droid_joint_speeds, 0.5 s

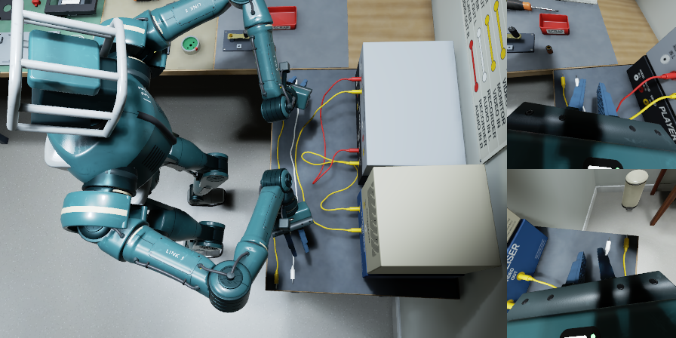R joints 91 26 -115 102 -122 108 147, 476 -238 80, 28 -71 -64, -93 -37 0, 23. L joints 102 25 -120 106 69 -106 -30, 469 235 125, 26 72 -64, 94 -34 1, 22. Torso joints 418. Base. Camera 482 -385 1239, -11 30 -95, 99 4 -10

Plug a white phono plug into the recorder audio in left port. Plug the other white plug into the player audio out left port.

[-0.06, -0.15, -0.13, -0.40, 0.44, -0.02, 0.41, 0.80, -0.31, -0.15, -0.09, -0.46, 0.19, 0.06, 0.36, 0.80, 0.008, 0.000, 0.000, 0.000]
